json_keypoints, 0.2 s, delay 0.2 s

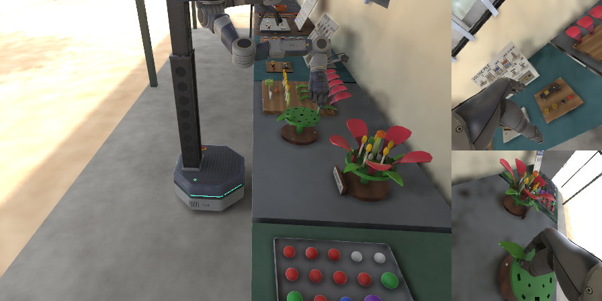R 556 -514 979, 2 0 -100, 1 -100 0, 2, tips 16 35 124, 16 59 125, 7 45 62, -10 43 56, -22 42 51. L 370 371 1112, -1 0 -100, -100 0 1, 96, tips 15 12 123, 21 -106 124, 4 -106 125, -13 -107 122, -28 -104 102. Base. Camera 272 -1591 1519, -8 81 -58, 100 9 -2
{"right": {"points": [553.7, -513.9, 1098.7, 555.5, -502.6, 978.7, 555.7, -524.5, 978.7], "thumb": [15.7, 34.9, 124.4], "index": [15.9, 59.0, 125.0], "middle": [6.9, 44.8, 62.4], "ring": [-9.9, 43.2, 55.6], "little": [-21.9, 42.0, 51.2]}, "left": {"points": [371.3, 370.6, 1231.9, 312.4, 370.6, 1112.3, 428.4, 370.7, 1111.5], "thumb": [15.1, 12.0, 123.1], "index": [21.1, -105.7, 124.2], "middle": [4.0, -106.2, 125.3], "ring": [-12.5, -106.9, 121.5], "little": [-28.1, -104.4, 102.2]}, "base": [0.0, 0.0, 0.000]}

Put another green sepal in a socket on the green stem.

{"right": {"points": [548.4, -511.8, 1090.9, 555.2, -504.1, 970.9, 555.1, -524.1, 971.3], "thumb": [17.2, 45.9, 121.2], "index": [17.5, 48.9, 121.6], "middle": [6.9, 44.8, 62.3], "ring": [-10.0, 43.5, 55.4], "little": [-21.5, 42.0, 51.2]}, "left": {"points": [371.3, 370.8, 1231.9, 312.3, 370.6, 1112.4, 428.3, 370.7, 1111.4]}, "base": [-0.2, -0.2, 0.000]}
